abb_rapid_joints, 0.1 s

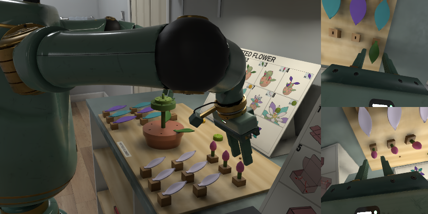R joints 115 58 -118 114 96 -74 80, 512 -289 89, 30 0 -95, -1 100 0, 36. L joints 102 34 -108 60 141 -109 59, 570 306 73, -26 1 -97, 0 100 1, 47. Torso joints 279. Base. Camera 97 -823 434, 34 88 -32, 93 -36 -1
T_ROB_R: MoveAbsJ [115.1,58.5,-118.4,114.4,96.2,-74.5,80.0], vmax, fine, tool0;
T_ROB_R: g_MoveTo 35.6;
T_ROB_L: MoveAbsJ [102.0,34.2,-108.3,59.9,141.3,-109.5,58.8], vmax, fine, tool0;
T_ROB_L: g_MoveTo 47.2;
Set_torso [278.7];
Set_base [0.0,0.0,0.0];

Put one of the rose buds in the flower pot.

T_ROB_L: MoveAbsJ [100.1,34.0,-108.0,59.4,139.5,-107.5,58.0], vmax, fine, tool0;
